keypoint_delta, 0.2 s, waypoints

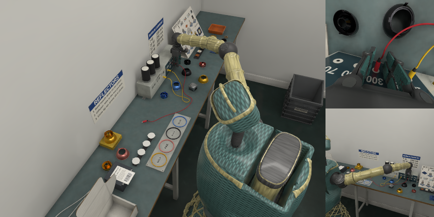R 57 1263 1707, -2 100 1, -42 1 -91, 30. Base. Camera 1322, -3 72 69, 100 5 0

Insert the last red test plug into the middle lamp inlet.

R502495500499501499499501499 B500500500
